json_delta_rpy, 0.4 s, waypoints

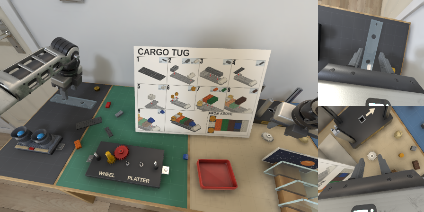R 335 -424 876, 31 -24 -92, -62 -78 0, 39. L 599 325 866, 13 39 -91, 95 -31 0, 48. Base. Camera 119 -8 1263, 67 -7 -74, -10 -100 0

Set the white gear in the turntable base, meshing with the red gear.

{"right": {"position": {"x": 5.7, "y": -5.2, "z": -22.3}}, "left": {"position": {"x": 0.0, "y": 0.0, "z": 0.1}, "rotation": {"roll": 0.0, "pitch": 0.0, "yaw": -0.1}}, "base": {"forward": -0.1, "left": 0.1, "turn_left": 0.0}}
